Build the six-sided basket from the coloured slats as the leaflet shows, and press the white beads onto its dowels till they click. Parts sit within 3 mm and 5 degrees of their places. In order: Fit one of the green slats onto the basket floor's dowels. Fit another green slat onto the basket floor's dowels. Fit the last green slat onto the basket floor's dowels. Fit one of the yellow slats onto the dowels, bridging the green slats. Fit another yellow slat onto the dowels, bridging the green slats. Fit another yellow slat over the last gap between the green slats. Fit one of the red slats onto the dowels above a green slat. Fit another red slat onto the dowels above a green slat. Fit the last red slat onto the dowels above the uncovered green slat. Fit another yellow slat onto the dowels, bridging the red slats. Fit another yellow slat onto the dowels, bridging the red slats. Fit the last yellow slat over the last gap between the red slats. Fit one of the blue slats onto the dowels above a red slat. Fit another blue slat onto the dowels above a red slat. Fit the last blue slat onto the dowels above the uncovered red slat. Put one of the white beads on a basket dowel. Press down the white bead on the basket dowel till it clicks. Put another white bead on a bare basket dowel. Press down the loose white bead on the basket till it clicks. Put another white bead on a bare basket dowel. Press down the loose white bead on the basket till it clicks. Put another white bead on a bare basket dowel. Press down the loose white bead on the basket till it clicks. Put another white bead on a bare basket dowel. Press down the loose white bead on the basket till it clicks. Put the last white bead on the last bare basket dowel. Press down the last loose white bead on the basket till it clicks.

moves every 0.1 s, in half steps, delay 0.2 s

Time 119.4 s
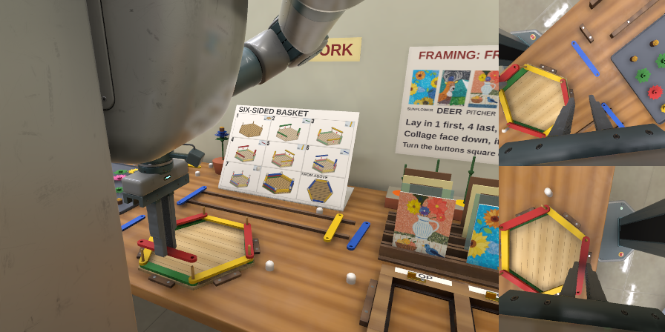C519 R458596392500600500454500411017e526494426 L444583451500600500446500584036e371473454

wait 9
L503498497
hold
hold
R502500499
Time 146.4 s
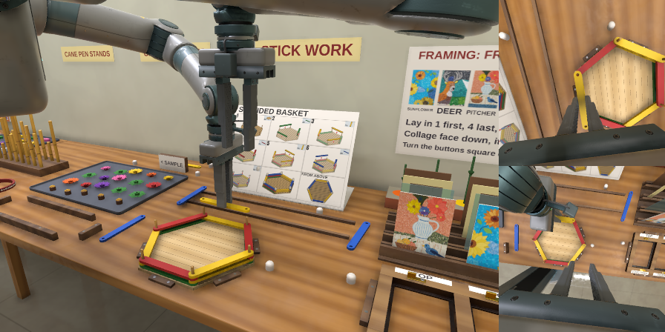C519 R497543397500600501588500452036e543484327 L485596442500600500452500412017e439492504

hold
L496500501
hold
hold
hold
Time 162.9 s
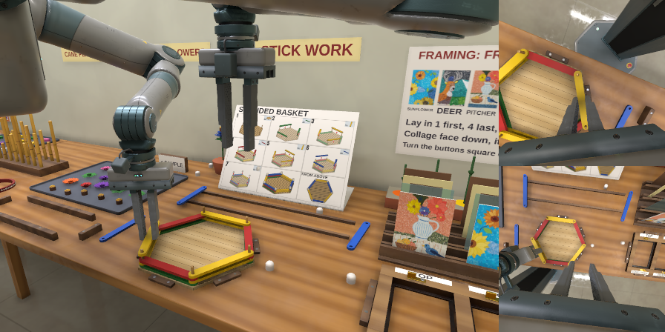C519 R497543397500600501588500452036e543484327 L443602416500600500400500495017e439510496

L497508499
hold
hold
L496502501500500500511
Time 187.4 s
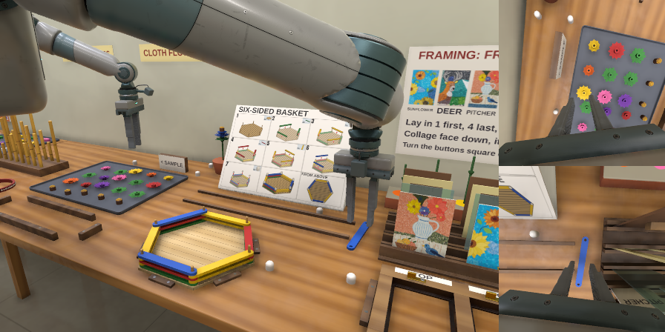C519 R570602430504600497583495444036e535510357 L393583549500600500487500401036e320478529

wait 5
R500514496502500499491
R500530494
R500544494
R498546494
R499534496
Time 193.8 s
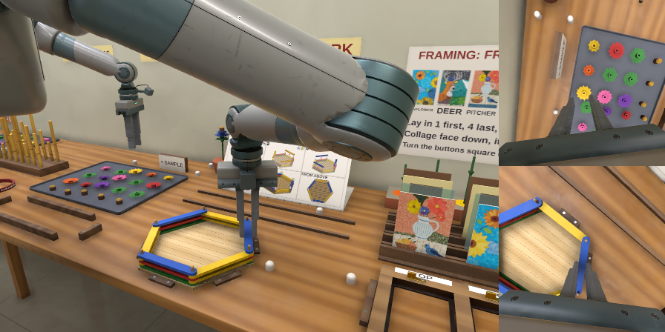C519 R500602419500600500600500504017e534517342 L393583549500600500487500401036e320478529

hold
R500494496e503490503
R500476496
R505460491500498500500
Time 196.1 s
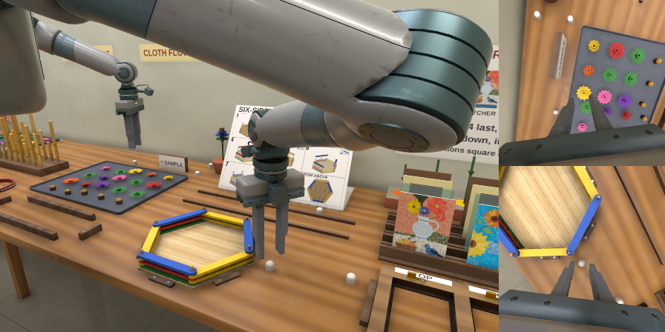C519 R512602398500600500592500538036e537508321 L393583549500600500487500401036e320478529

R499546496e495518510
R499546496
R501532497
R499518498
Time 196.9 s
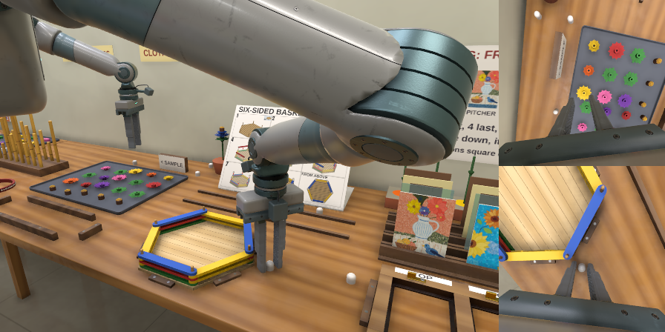C519 R512610398500600500592500538027e535512322 L393583549500600500487500401036e320478529

hold
hold
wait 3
R499480498
R499458498
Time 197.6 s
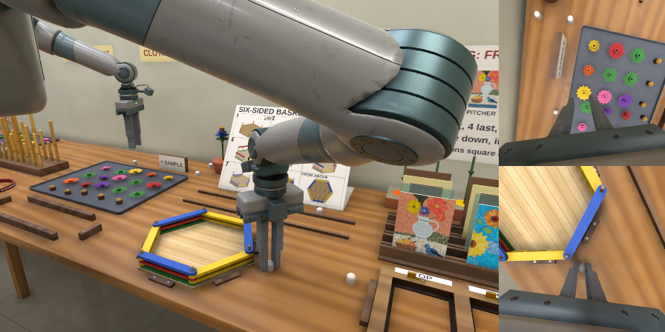C519 R512610398500600500592500538017e535512322 L393583549500600500487500401036e320478529

R496426500
R489404504
R473406513
R457424521
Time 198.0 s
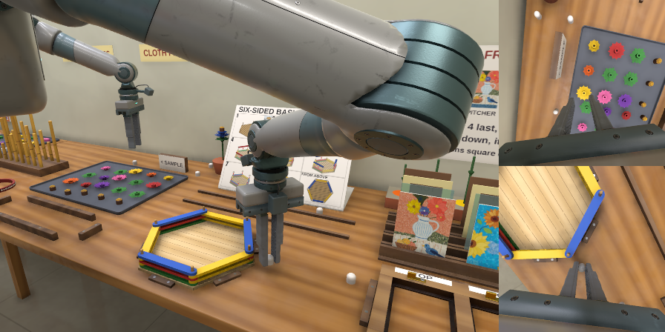C519 R511601398500600500592500538017e537507321 L394583549500600500487500401036e320478529

R445458528
R445486530
R455508522
R471520514
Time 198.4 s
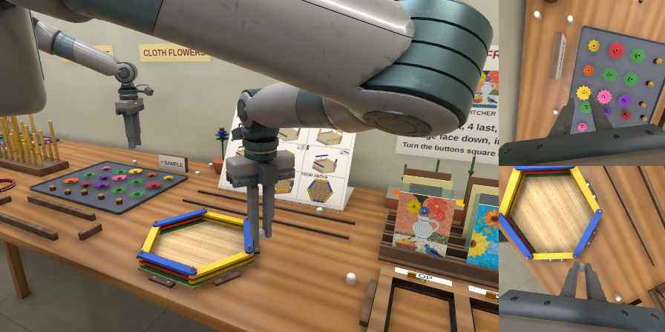C519 R505591402500600500592500538017e538506327 L393583549500600500487500401036e320478529

R484520504
R494516500e498504507
hold
R499504498
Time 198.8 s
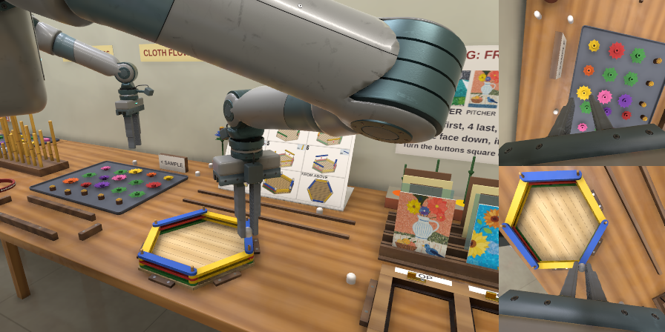C519 R500594404500600499592500538017e537509330 L393583549500600500487500401036e320478529

hold
hold
hold
hold
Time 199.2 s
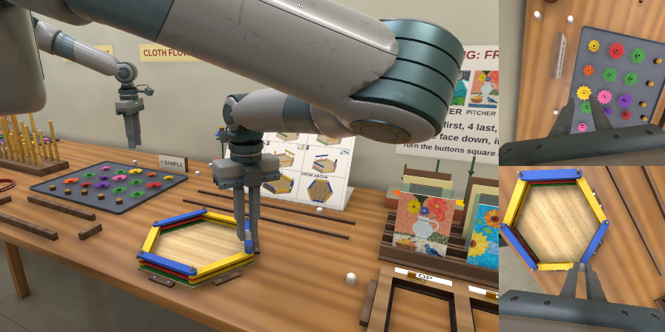C519 R500595404500600500592500538017e537509330 L393583549500600500487500401036e320478529

hold
R500500496
R502502493
R504506488
R503508486
R503508486
R503508490
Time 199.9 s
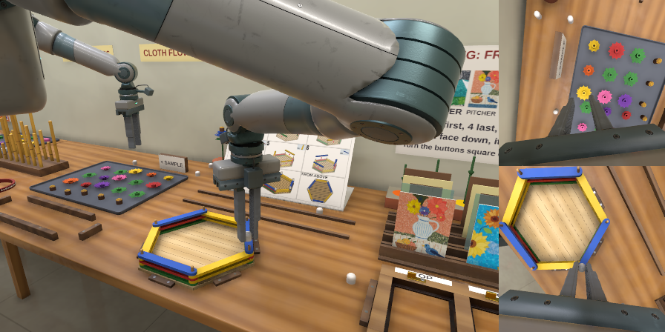C519 R500596403500600500592500538017e537509329 L393583549500600500487500401036e320478529

R503508492
R502510495
R501512497
R499514498502500499500
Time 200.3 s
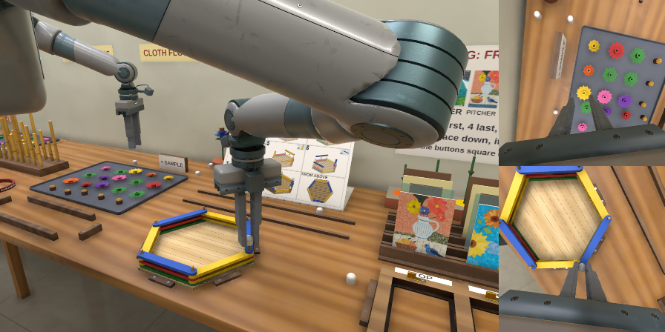C519 R501598402500600500592500538017e537509328 L393583549500600500487500401036e320478529

R499514498
R499512498
hold
hold
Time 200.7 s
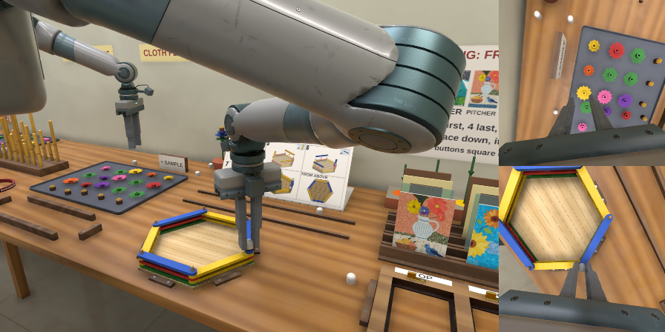C519 R501600402500600500592500538017e536511328 L393583549500600500487500401036e320478529

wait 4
R499502498
hold
hold
R499502498500500500510
R499502498500500500509
hold
hold
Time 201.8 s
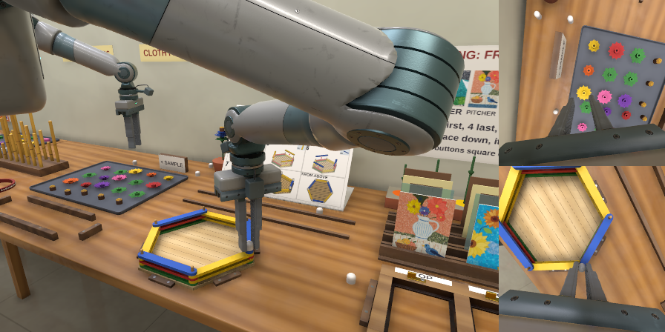C519 R501601402500600500592500538027e536511328 L393583549500600500487500401036e320478529

R499490498
R501472497
R501462497
R501466497
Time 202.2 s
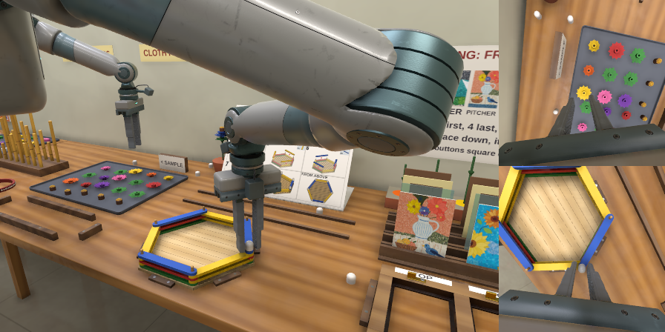C519 R501599402500600500592500538026e536511328 L393583549500600500487500401036e320478529

R499478496
R499490498
hold
hold
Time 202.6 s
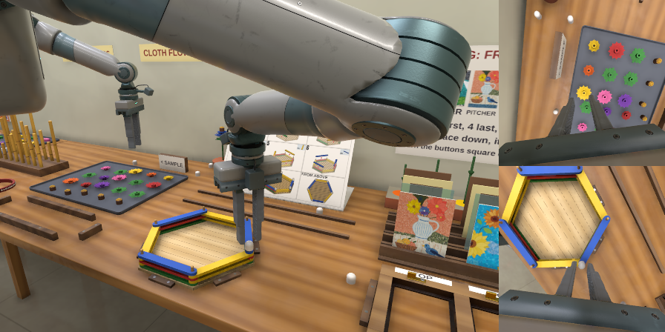C519 R501595402500600500592500538026e537509328 L393583549500600500487500401036e320478529

R499498498500500500482
hold
hold
hold
R499504498
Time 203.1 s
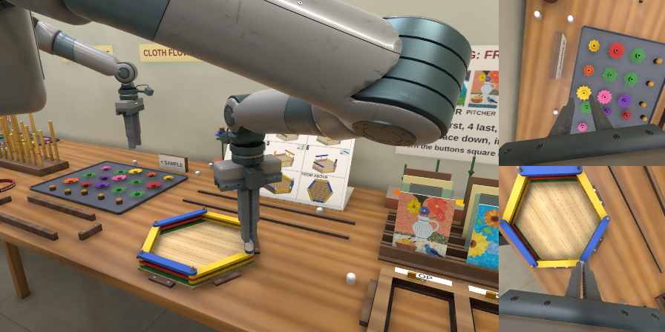C519 R501595402500600500592500538006e537509328 L393583549500600500487500401036e320478529

R499512498
R499522496
R500528496
R500530496
R500530496
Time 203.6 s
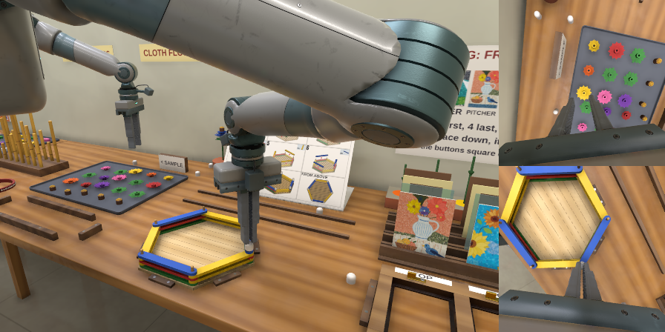C519 R501597402500600500592500538006e537509328 L393583549500600500487500401036e320478529

hold
hold
hold
hold
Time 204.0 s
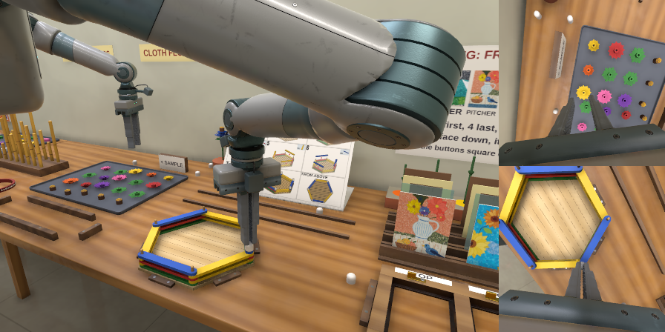C519 R501597402501600500592499538006e537510328 L393583549500600500487500401036e320478529

R500506496
R504486494
R523472489
R551460482500500500530
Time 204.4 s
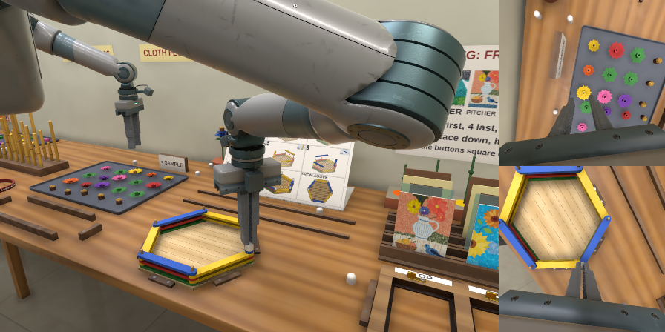C519 R501597402500600500592500538006e537510328 L394584549500600500487500401036e320478529

R591462469
R626474459e509442430
R651486451e504446428
R663496449502500499472e500454434
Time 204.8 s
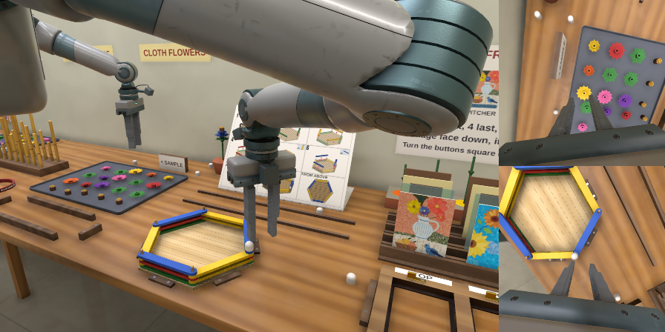C519 R516591398500600500592500538036e538503320 L393583549500600500487500401036e320478529

R661506450e497468448
R650516454e496480463
R623530462e497494482
R593540470
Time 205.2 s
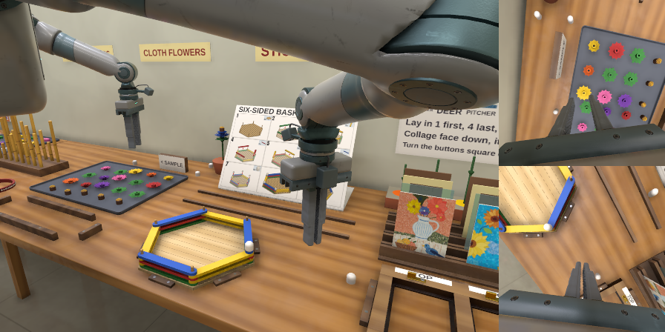C519 R542593390500600500592500538006e538496310 L394583549500600500487500401036e320478529

R560544478
R533540487500500500530
R515530494
R504522499
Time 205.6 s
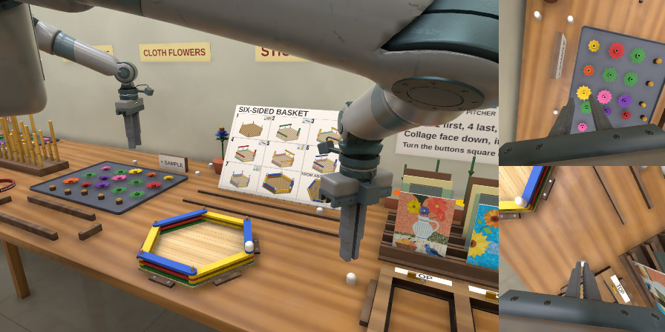C519 R552599387499600500592500538027e537498310 L394583549500600500487500401036e320478529

hold
hold
R499500498
hold
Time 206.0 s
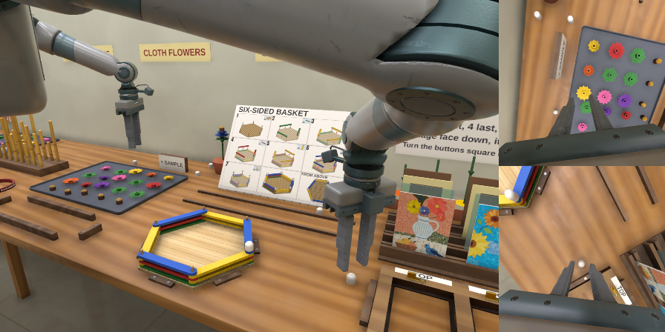C519 R552602387500600500592500538036e537499310 L394583549500600500487500401036e320478529

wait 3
R499516496499500498491
R499532496
R498546494
R500546496
R500534496
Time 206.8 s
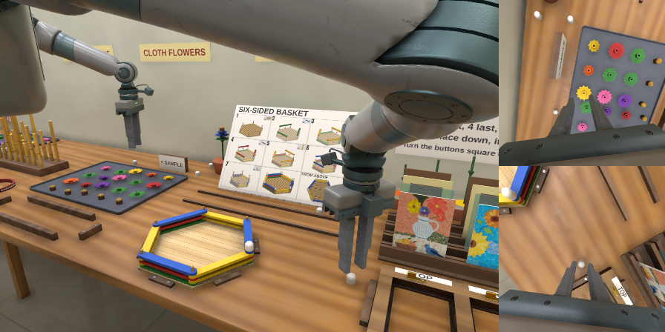C519 R552605387500600500592500538027e537501311 L393583549500600500487500401036e320478529

hold
hold
hold
R497500499500500500473
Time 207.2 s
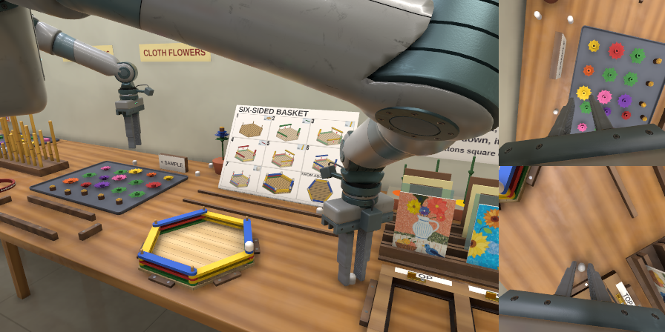C519 R552610386500600500592500538027e537503312 L394583549500600500487500401036e320478529

hold
hold
R499500498
hold
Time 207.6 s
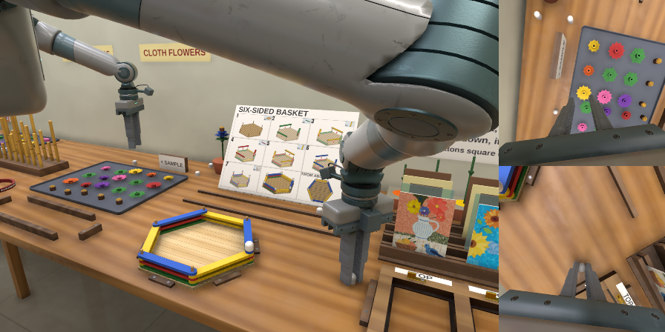C519 R552610386500600500592500538017e537503312 L394583549500600500487500401036e320478529

hold
R499476498
R496450501
R481416516
R458400536e514458508
R427410565
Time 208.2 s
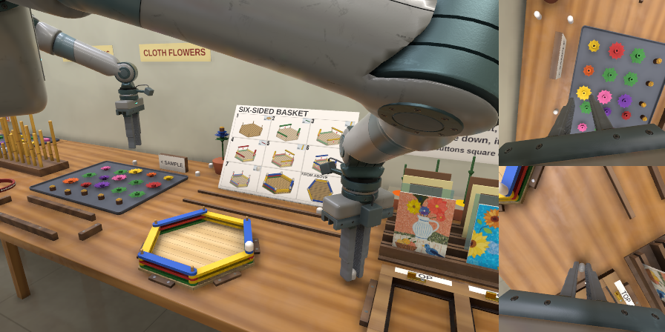C519 R551602388501600500592500538017e537501311 L394583549500600500487500401036e320478529

R401430593
R381460612
R373480619
R368492623e503534632
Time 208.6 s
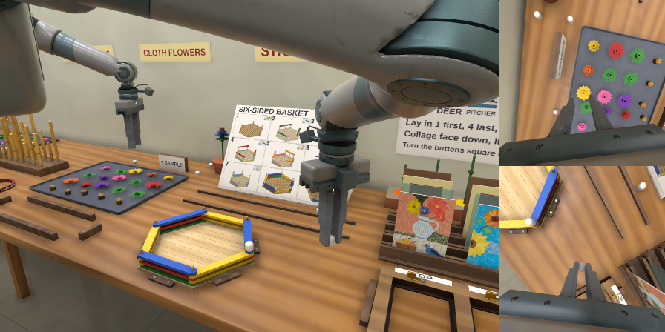C519 R535591402501600500592500538017e540498319 L393583549500600500487500401036e320478529

R367496621e495534640
R372498617e488532640
R378502610503500501500e480534635
R396506595
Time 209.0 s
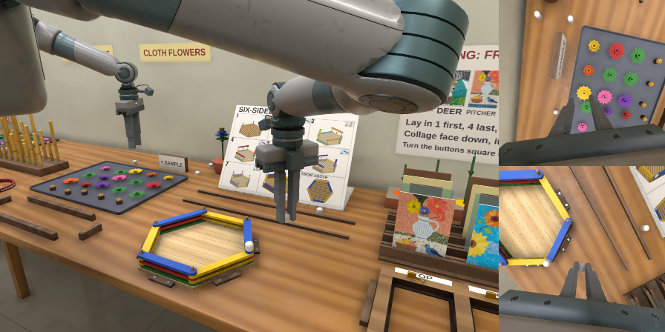C519 R514591422501600499592500538017e539503341 L394583549500600500487500401036e320478529

R413510579
R438514555
R456516537
R478516520
